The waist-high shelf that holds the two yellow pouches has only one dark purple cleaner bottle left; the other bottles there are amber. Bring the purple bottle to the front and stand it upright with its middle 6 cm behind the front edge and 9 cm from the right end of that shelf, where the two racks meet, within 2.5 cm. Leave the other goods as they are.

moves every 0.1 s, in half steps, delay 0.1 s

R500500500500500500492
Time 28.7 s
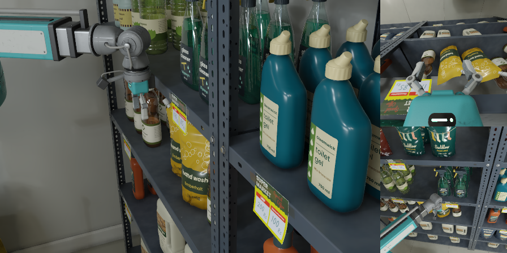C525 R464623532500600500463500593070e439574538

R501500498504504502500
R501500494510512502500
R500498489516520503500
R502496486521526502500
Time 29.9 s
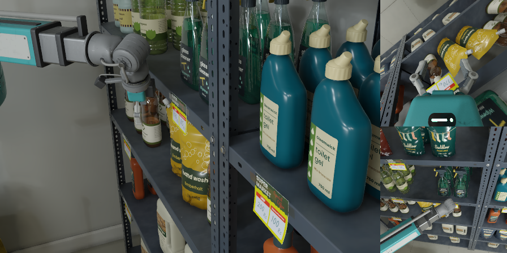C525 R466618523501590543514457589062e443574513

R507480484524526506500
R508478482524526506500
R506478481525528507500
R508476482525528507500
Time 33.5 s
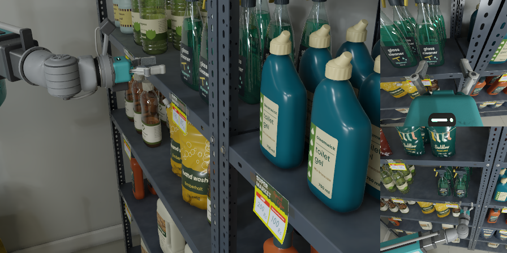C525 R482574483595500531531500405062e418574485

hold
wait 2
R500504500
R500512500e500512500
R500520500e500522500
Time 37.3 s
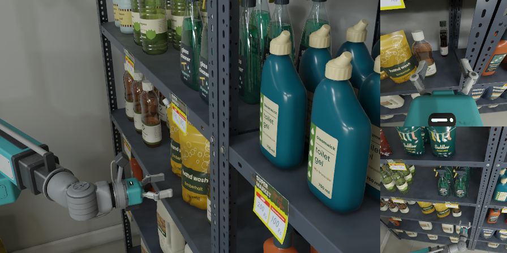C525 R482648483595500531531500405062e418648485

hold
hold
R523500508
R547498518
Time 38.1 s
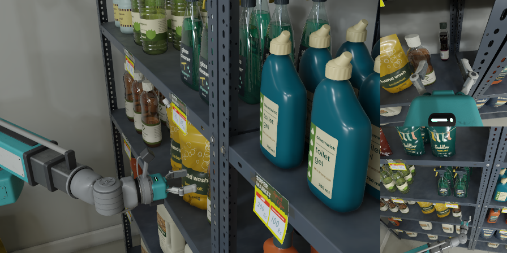C525 R501648490595500531531500405062e435648489

R591498531501498498500
R594498530
R594498530500496500500
R592498529501496498500
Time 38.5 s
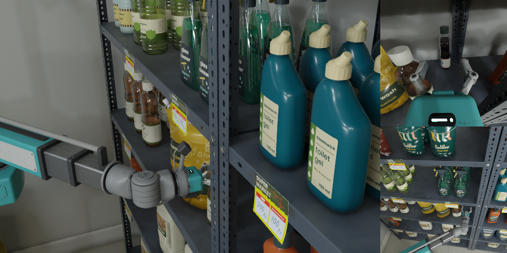C525 R522648497594499533533500406062e454648493

R592498529501496498500
R595498528500494500500
R595498528500494500500
R593498527501494498500
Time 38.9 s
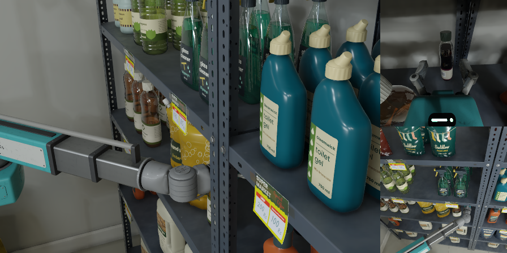C525 R542647503593498537537500407062e475648496

R585498526501492498500
R572498520500492500500
R554500517500494500500
R538498512
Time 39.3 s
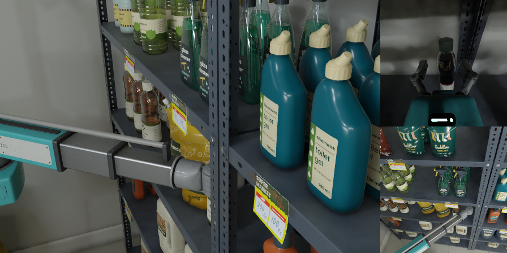C525 R559647508591498542542500409062e491648497

R519498506500498500500
hold
hold
R498500499
hold
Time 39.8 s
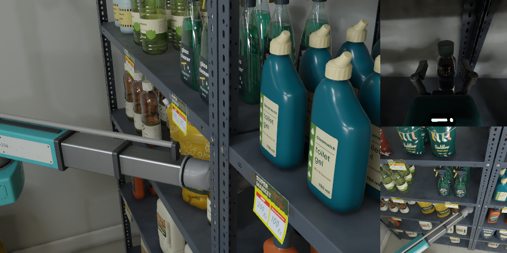C525 R561647509590498543543500410062e494648497

R509500504
R525500509500496500500
R540500513500494500500
R547500516500494500500
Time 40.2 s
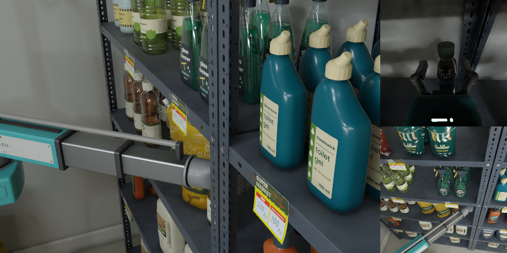C525 R566647511589498545545500411062e499648498

R548500519500494500500
R547500518500494500500
R538498517
R527498512500496500500
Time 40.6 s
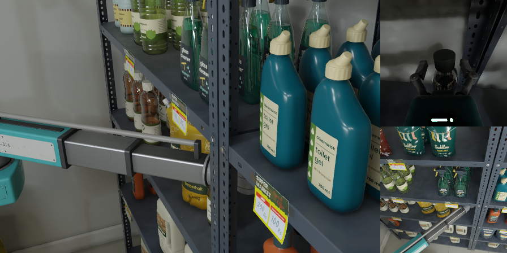C525 R576647515588498548548500412062e510648500

R515498506
R505500502
hold
hold
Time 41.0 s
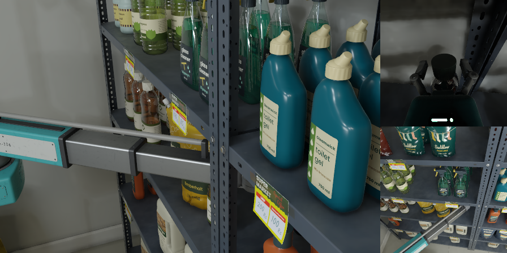C525 R578647516587498549549500413062e512648500

hold
R500498500500500500460
R500498500500500500460
R500500500500500500460
R500500500500500500460
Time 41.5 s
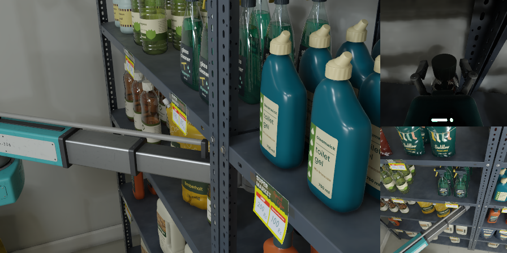C525 R578647516587498549549500413055e512648500

R500500500500500500460
R500500500500500500460
R500500500500500500490
R500500500500500500490
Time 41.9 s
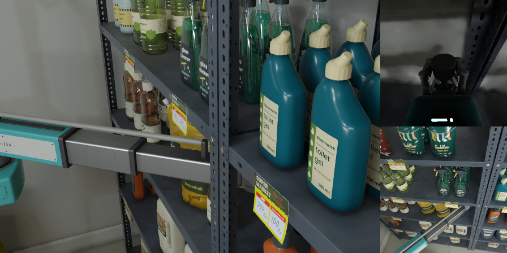C525 R578647516587498549549500413040e512648500

R500496500501500498490
R498488499503500493500
R493480497504500491500
R485480494504500491500
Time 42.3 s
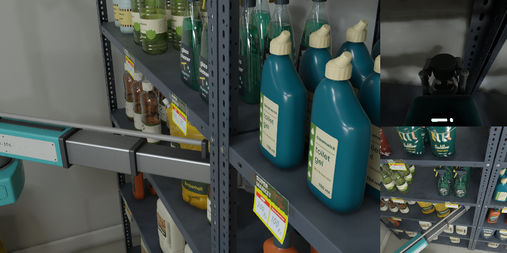C525 R578646515587495549549500413040e512648500

R485484494502500495500
hold
R498494499501500498500
hold
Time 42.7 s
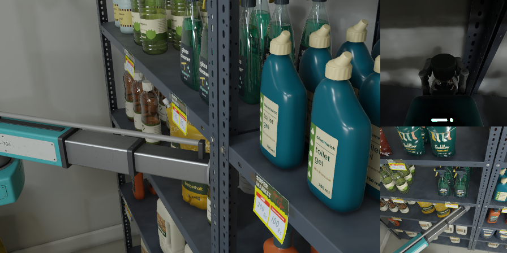C525 R576644514587491549549500413040e510648499

hold
hold
R480496491503506499500
R460496482503512499500
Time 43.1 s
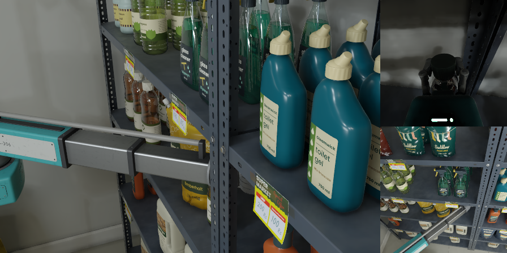C525 R575644513588491547548500412040e508648499

R439498475500516500500
R432498470500520500500
R423498466501524498500
R418496464501526498500
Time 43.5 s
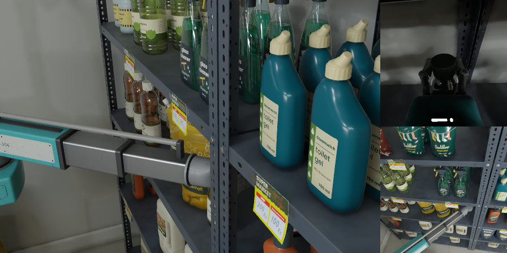C525 R560644507594491534534500406040e491648500

R416498463500526500500
R418496464500526500500
R416496463500526500500
R416496463500526500500
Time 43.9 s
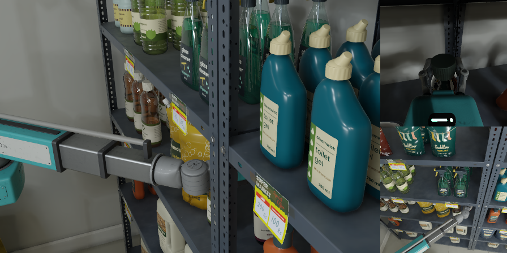C525 R542644499598491515515500401040e471648502

R419496465500526500500
R427498468500524500500
R436500472501520503500
R448502479501516503500
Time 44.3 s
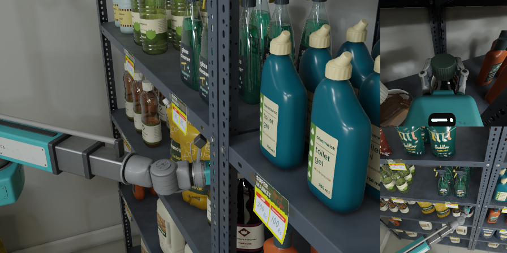C525 R526644491600492497497500400040e455648504

R463506486500512504500
R476510490500508504500
R489512495501504507500
R496512498501502507500
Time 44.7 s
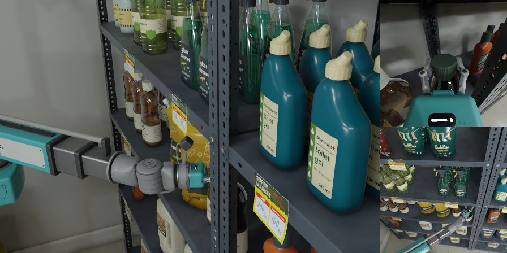C525 R520646489599496491491500400040e449648505

R499506502500500504500
hold
hold
R500504500501500503514
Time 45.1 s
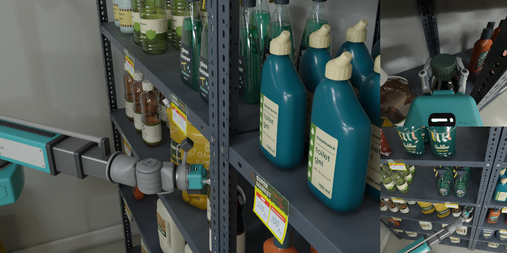C525 R520647489600498490490500400040e449648505

hold
hold
hold
R497500501
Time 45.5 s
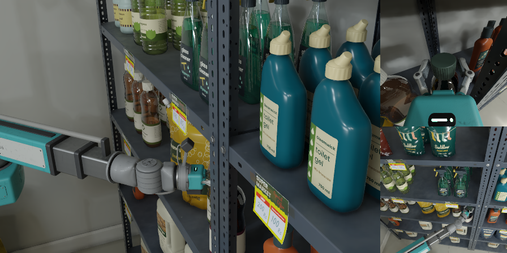C525 R520648489600499490490501400054e449648505

R484500502498500499500
R463498504
R441498505
R428500506500498500500
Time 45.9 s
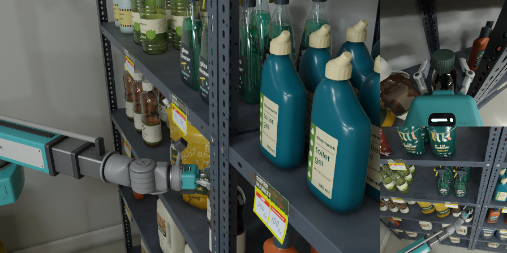C525 R513647490600498490490500400054e442648506

R418500503
R416500503
R415500504500498500500
R420500502
